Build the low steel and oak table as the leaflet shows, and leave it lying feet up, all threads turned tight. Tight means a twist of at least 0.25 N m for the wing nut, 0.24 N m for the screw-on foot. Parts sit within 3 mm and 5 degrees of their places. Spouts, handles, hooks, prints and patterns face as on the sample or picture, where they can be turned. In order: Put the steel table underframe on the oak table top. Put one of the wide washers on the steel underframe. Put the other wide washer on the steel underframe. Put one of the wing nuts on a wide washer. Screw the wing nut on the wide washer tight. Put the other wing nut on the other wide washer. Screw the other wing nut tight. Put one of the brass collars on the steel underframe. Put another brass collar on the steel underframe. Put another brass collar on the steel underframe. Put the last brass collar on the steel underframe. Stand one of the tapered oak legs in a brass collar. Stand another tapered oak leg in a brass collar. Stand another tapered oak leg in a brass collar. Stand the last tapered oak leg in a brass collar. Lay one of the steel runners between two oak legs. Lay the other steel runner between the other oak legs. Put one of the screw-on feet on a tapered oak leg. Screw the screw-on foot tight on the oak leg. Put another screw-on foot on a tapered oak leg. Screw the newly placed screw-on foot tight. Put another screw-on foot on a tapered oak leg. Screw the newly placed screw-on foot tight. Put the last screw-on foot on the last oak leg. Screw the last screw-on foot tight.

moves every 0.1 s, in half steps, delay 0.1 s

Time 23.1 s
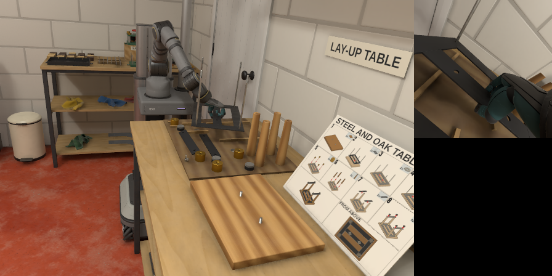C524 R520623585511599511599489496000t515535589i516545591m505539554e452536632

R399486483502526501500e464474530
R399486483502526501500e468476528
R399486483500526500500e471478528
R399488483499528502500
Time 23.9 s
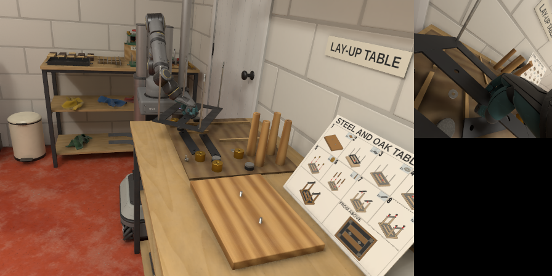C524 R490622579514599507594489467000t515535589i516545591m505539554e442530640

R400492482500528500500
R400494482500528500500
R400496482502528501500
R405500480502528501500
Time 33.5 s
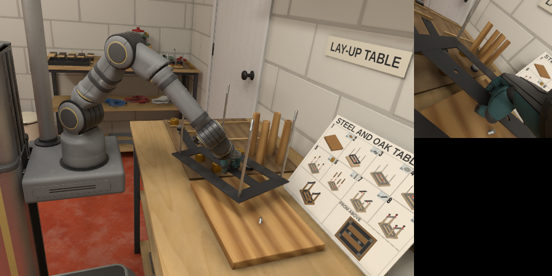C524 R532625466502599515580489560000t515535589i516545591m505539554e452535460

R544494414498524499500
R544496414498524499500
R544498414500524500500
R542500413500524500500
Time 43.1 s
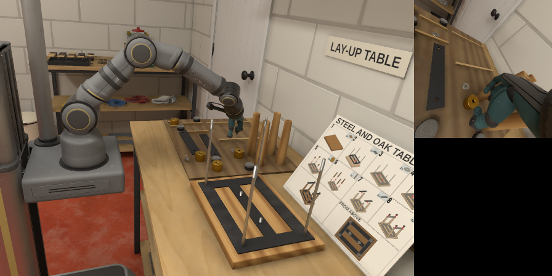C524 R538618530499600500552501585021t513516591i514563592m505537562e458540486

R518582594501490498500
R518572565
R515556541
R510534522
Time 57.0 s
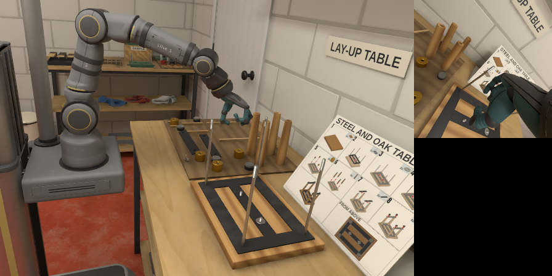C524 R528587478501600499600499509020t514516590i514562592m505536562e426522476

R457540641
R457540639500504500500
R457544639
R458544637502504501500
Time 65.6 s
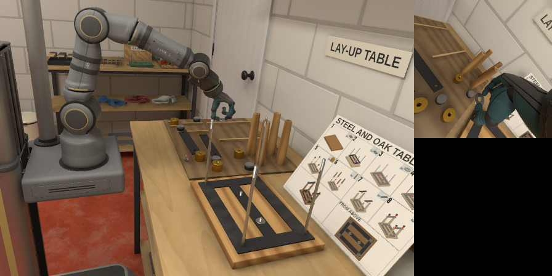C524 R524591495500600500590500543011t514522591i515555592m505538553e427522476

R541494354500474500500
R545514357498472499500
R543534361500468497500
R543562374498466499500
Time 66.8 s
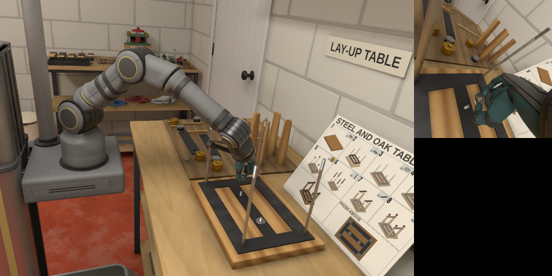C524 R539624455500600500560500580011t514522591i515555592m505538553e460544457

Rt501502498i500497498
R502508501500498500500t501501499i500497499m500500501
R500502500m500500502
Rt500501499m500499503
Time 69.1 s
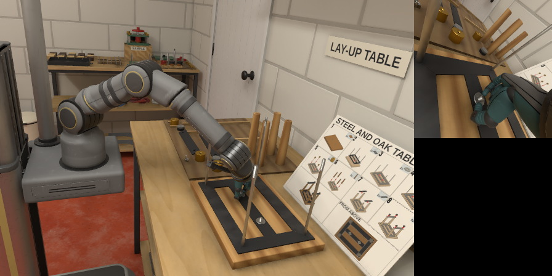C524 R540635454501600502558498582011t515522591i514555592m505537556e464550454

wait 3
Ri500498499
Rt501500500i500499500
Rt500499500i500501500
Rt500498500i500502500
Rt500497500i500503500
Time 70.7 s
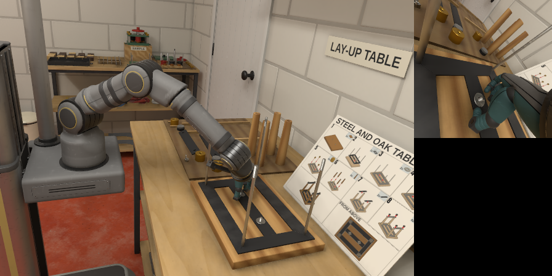C524 R540635454500600501558499582024t513514590i513565591m505536562e464550454

R500448500t501508499i501491498
R500444500t500500501i499500500m500500501
R500450500t500498500i499503501
R500464500
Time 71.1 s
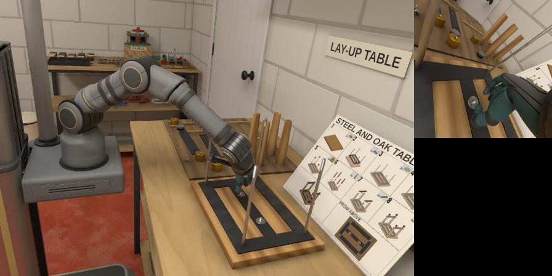C524 R540628454501600502558498582016t514519590i514559590m505536561e461547455

R500478500
hold
hold
hold
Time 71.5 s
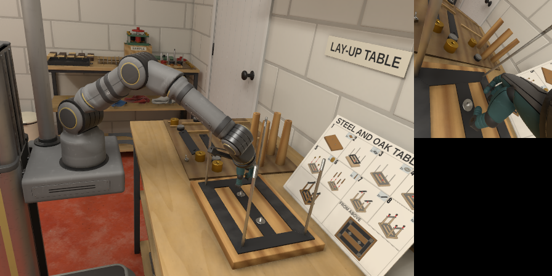C524 R540624454501600501558498582020t513516590i514562591m505536562e461545456

hold
Rt500500501i500501501
Rt501496507i500506508m499501509
Rt501487513i502516513m499509527
Rt502480513i505525511m499533540
Rt499478507i504518505m501550533
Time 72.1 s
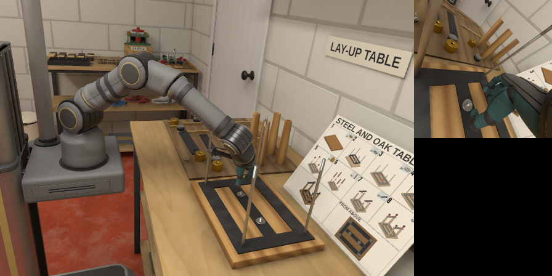C524 R540624454501600502558498582043t515506602i515579604m504543588e461545456

Rt499485501i503509500m501546517
Rt498493499i503502499m501523504
Rt499496499m501511500
Rm500504500
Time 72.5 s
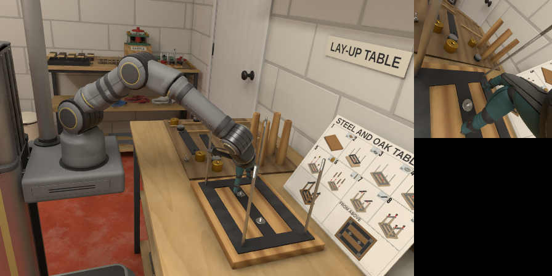C524 R540624454501600502558498582081t513490603i519585606m505587606e461546456

hold
hold
R502482501t500510502i501497500m500495500
R503462503t500512502i500491500m500489500
R505430507500502500500t500512501i500491500m500489500
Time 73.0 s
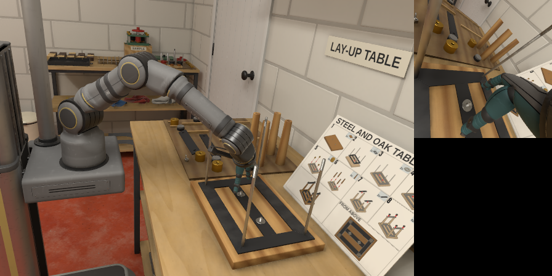C524 R540623455501600502558498582074t513496605i520581607m505585606e460545456

R506404515t500511500m500489500
R499386533t500509500i500494499m500489500
R488382555500502500500t500503500i500501500m500496500
R472402583t500504500i500498500m500498500
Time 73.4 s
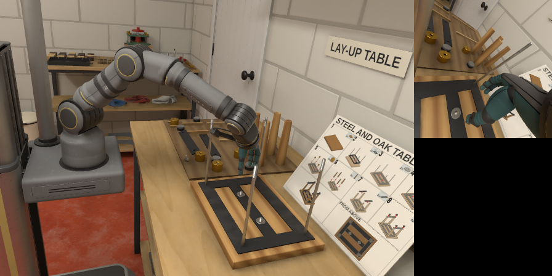C524 R540607458501600501559498581053t513507605i520573606m505572606e456539460

R455428606500502500500t500500499m500498500
R445462621t500502500i500496500m500495500
R437488627499502502500t500503500i500498500
R434510628i500497500
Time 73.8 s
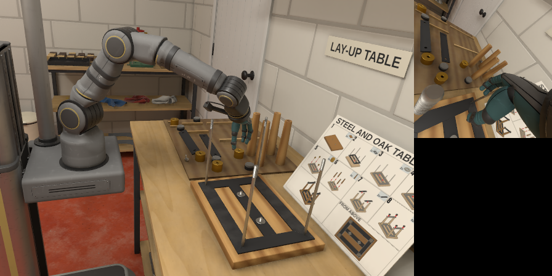C524 R533598476501600501560499580049t513508605i520572606m505569606e446530467

R431526628499502502500
R431536625500502500500
R431544625i500501500m500499500
R429550621500502500500t500506499i500499499m500496499
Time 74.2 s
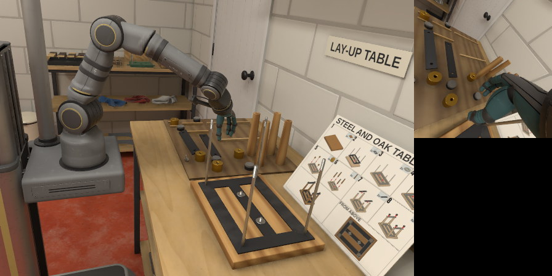C524 R522603496501600501561499580046t513510605i519570606m505568606e437525473

R431556617t500501500i501500500m500500499
R434564596t500502500m500499500
R441570573t500498500i500498500m500502500
R457564542
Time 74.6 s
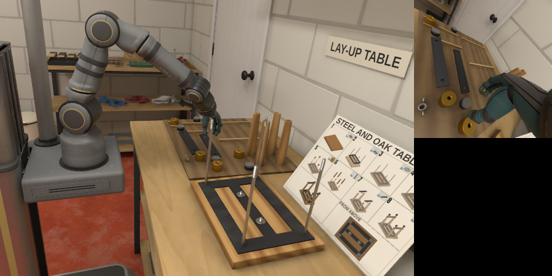C524 R511612512501600500561499579043t513513605i520570606m505567605e433524476

R471554515
R486534501500502500500i500499500
hold
hold
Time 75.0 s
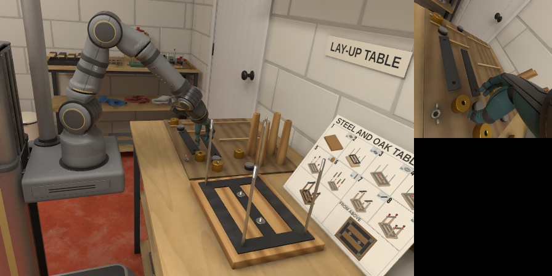C524 R508619514501600500562499579043t513511604i520568605m505567605e434524477

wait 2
R501500498
hold
B499501499
B497505497
B495510493
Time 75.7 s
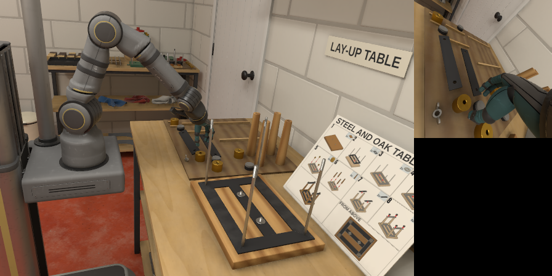C524 R508620514501600500562499579043t513511604i520567605m505568605e434524477

B492516488
B489522484
B486528480
B483533476
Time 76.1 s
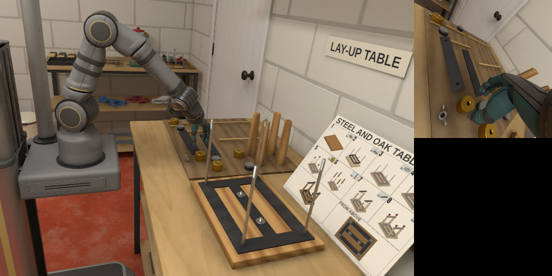C524 R503620516501600501565499576043t513511604i520567605m505568605e427524482

B481537473
B479542470
B477546466
B475551463
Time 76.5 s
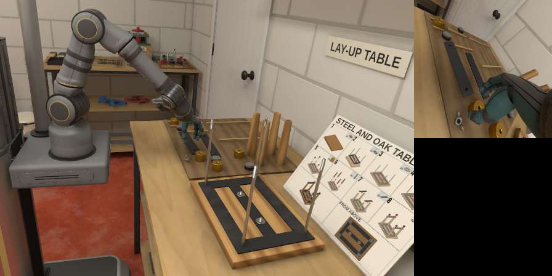C524 R494620520501600500571499571043t513511604i520567605m505568605e414524493

B473555461
B472558458
B471561456
B470563454
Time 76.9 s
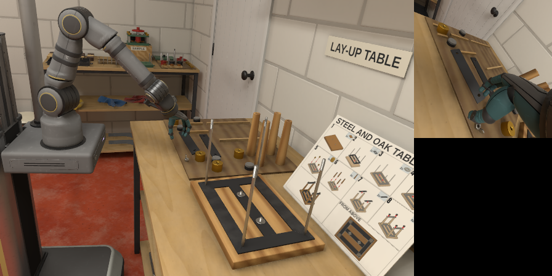C524 R481619527501600500579499562043t513511604i520567605m505568605e399524510

B468565453
B468567452
B467569451
B467569450
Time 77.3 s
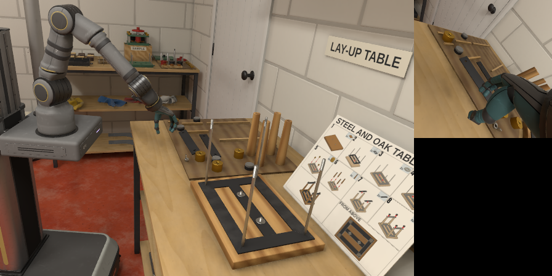C524 R467619537501600500586499550043t513511604i520567605m505568605e383524533

B467569450
B467569451
B467568451
B468567452
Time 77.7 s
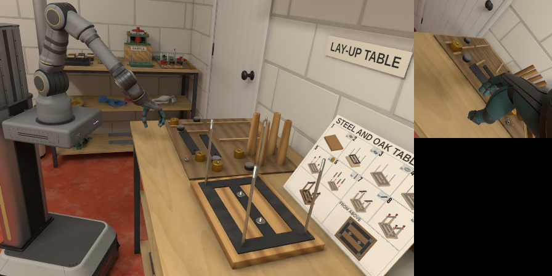C524 R454619550501600500593499537043t513511604i520567605m505568605e370524558

B469565453
B470562455
B471559457
B473557459
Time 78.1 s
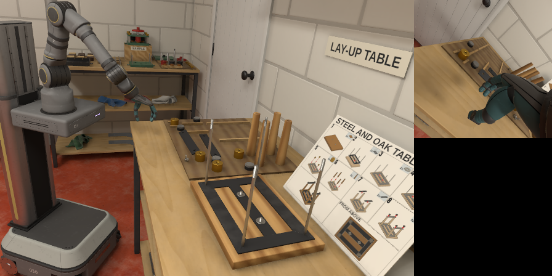C524 R444619564501600500597499525043t513511604i520567605m505568605e362524582

B474553462
B476549465
B478545468
B480541470
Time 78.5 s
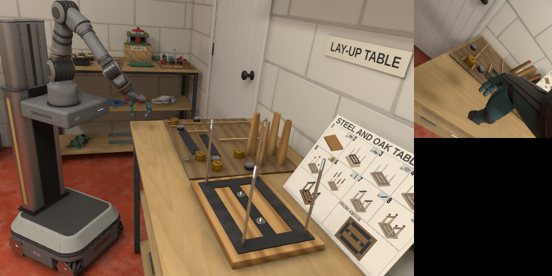C524 R437619576501600500599499514043t513511604i520567605m505568605e358524602

B482535474
B485530478
B487525482
B490520486
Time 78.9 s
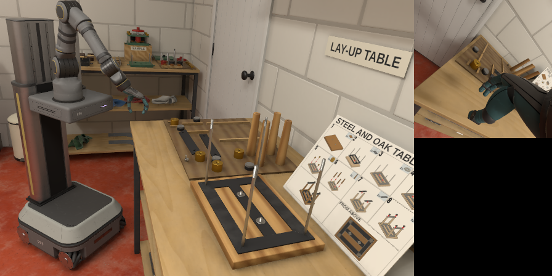C524 R433619584501600500600499507043t513511604i520567605m505568605e356524615

B493514490
B496508494
B498503497
B501504497
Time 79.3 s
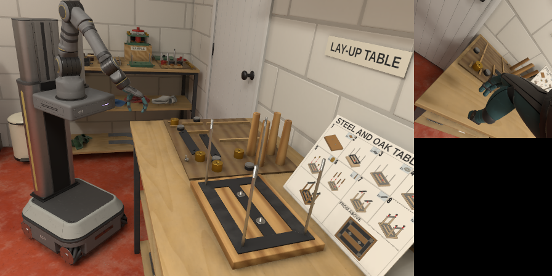C524 R432619587501600500600499504043t513511604i520567605m505568605e356524619

B503510493
B505517489
B507524485
B510530481
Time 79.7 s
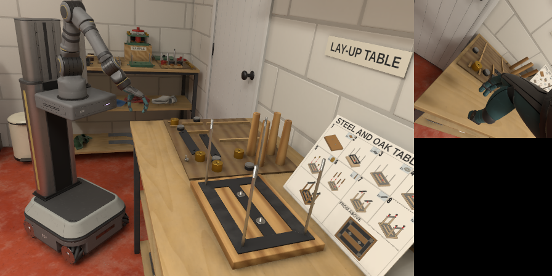C524 R434619588501600500600499502043t513511604i520567605m505568605e360524622

B512536476
B514541472
B515546469
B517551466
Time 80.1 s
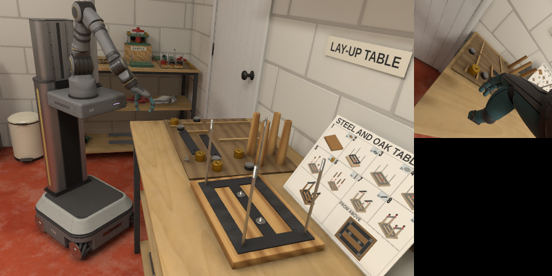C524 R443619591501600500600499494043t513511604i520567605m505568605e372524631

B519556463
B521560460
B522563458
B522566456
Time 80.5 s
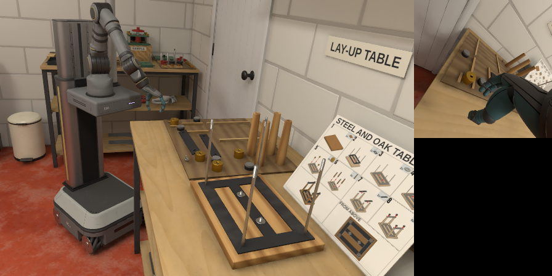C524 R456619595501600499599499483043t513511604i520567605m505568605e390524643

B523568454
B524570453
B525571452
B526572452
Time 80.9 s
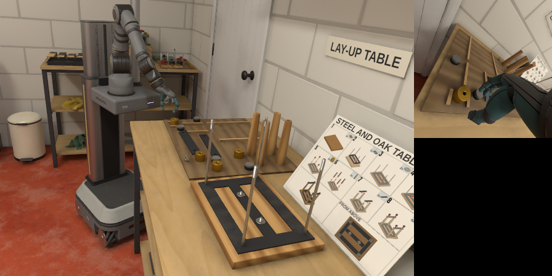C524 R472619597501600499595499470043t513511604i520567605m505568605e414524654

B526571452
B525571452
B524569453
B523568455
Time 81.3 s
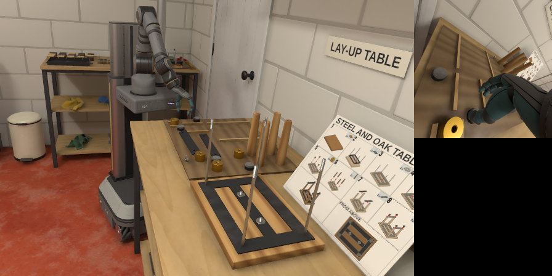C524 R489619597501600499590499457043t513511604i520567605m505568605e439524661

B522565456
B521563458
B520559460
B519555463
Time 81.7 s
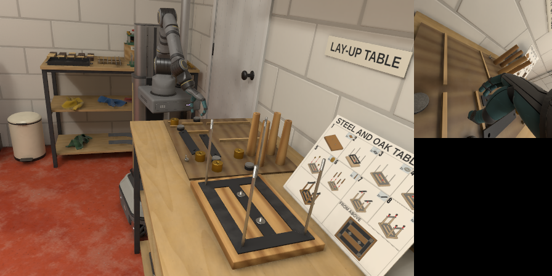C524 R504619596501600499584499446043t513511604i520567605m505568605e462524665

B517550467
B515545470
B513540473
B511534477
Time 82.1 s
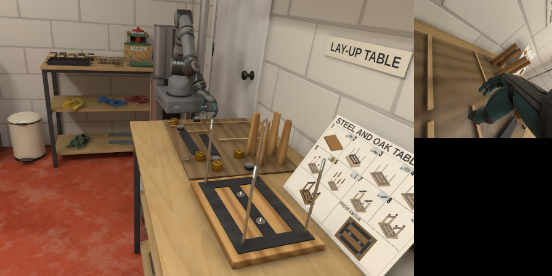C524 R516619593500600499579499438043t513511604i520567605m505568605e480524666

B509528481
B507522485
B505516490
B503509494
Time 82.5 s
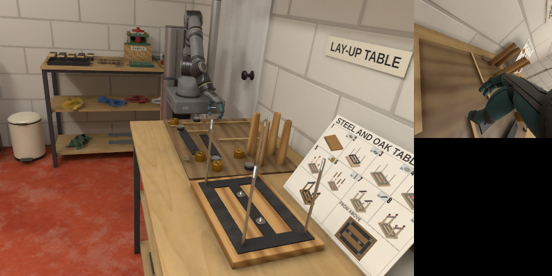C524 R522620591500600499575499434043t513511604i520567605m505568605e488524666

hold
hold
hold
hold
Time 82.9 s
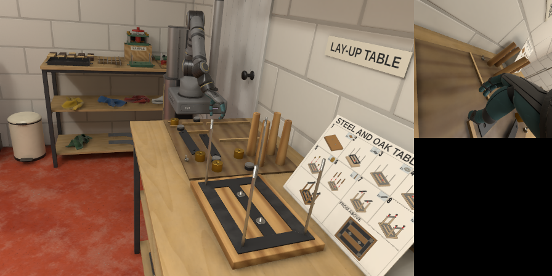C524 R522619590500600499575499434043t513511604i520567605m505568605e489524666

R514490496
R530482489
R559480474
R586484460
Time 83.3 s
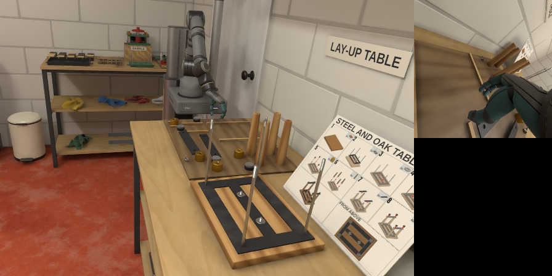C524 R525618590500600499575499434043t513511604i520567605m505568605e490524666

R610494444500502500500
R624500434
R630508429
R633512426
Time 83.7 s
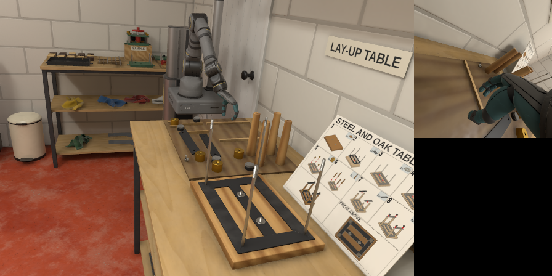C524 R541617581500600500575500433043t513511604i520567605m505568605e496529656

R633514426
R634518425500502500500
R633520426
R630524426
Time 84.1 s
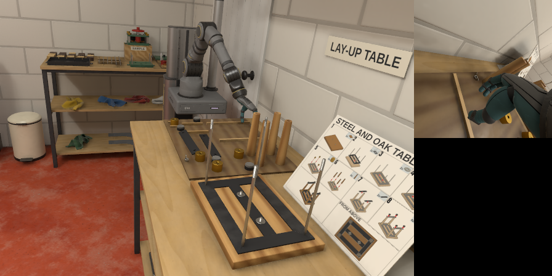C524 R562619570500600500574500433043t513511604i520567605m505568605e510540646

R620530429
R604534436
R571540450
R540538468498502499500
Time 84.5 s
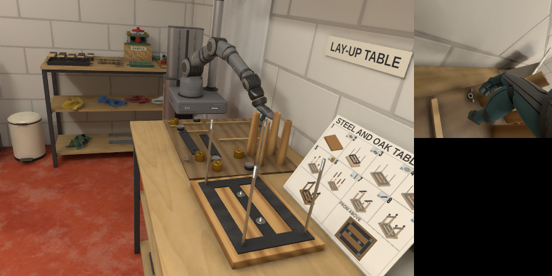C524 R581624559499600501574501433043t513511604i520567605m505568605e522557638

R515528482
hold
hold
hold
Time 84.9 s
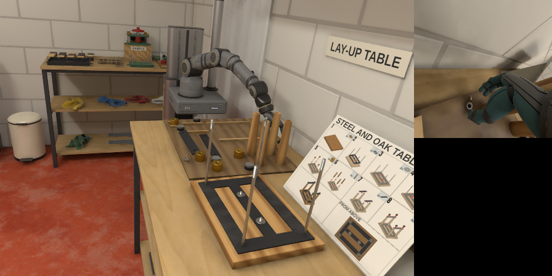C524 R584628556500600500573500432043t513511604i520567605m505568605e523563636

hold
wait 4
R496498499
hold
hold
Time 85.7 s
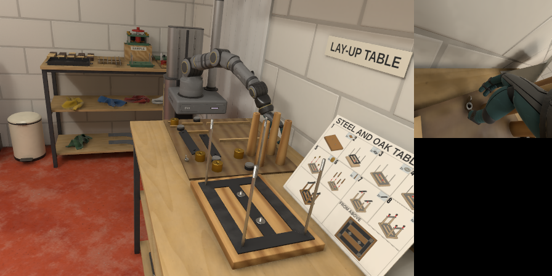C524 R584628556500600500573500432043t513511604i520567605m505568605e523562636

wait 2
R499510502
R499522502
R499534502
R498538499
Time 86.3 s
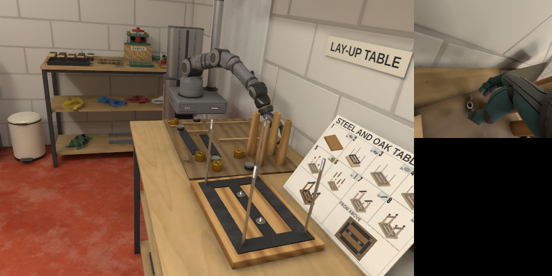C524 R584630556500600500573500432043t513511604i520567605m505568605e523563636

R498536499
R498532499
hold
R497512500
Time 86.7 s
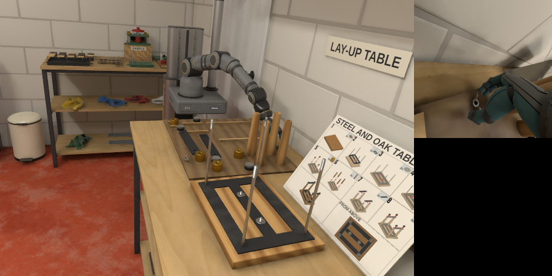C524 R584636556500600500573500432043t513511604i520567605m505568605e523566635

hold
Rt500503500i500497500m500498500
Rt500505500i500495500m500495500
Ri500495500
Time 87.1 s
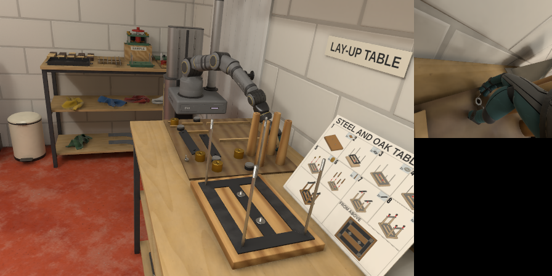C524 R584637556500600500573500432040t513513604i520566606m505566605e523566635

Rt500505500i500495500m500495500
Rt500504500i500494500m500496500
Rt500504500i500494500m500496500
Rt500504500i500494500m500496500
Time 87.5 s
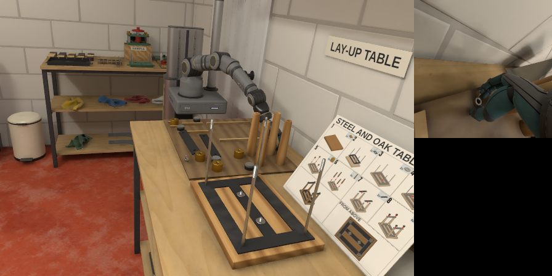C524 R584637556500600500573500432029t513518604i520559606m505560605e523566635

Rt500504500i500494500m500496500
Rt500504500i500494500m500496500
Rt500504500i500494500m500496500
Rt499504500i500494500m500496500
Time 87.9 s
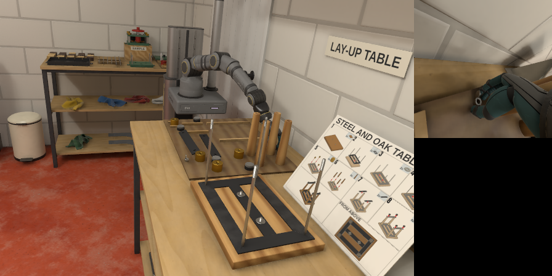C524 R584637556500600500573500432019t513522605i520553606m505556605e523566635

Rt499504500i500493499m500496500
Rt500505500i500493499m500496500
Rt500503500i500496500m500496500
Rt501500500i500499500m500496500
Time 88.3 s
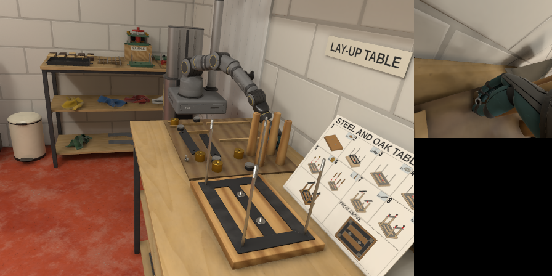C524 R584637556500600500573500432012t512525605i521548606m505551605e523566635

Rm500495500
Ri499500499m500495500
Rt500501499m500495500
Rm500495500
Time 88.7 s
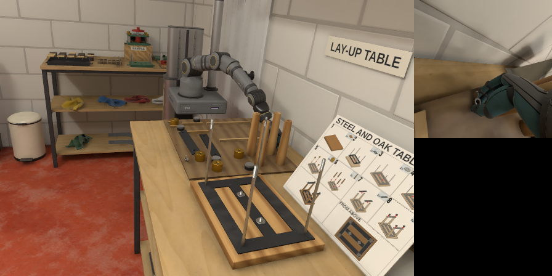C524 R584637556500600500573500432011t513524605i520549606m505546605e523566635

Rt500505499i500497499m500500499
Rt501509498i499495499m500499498
Rt501511498m500499498
Rm500497499
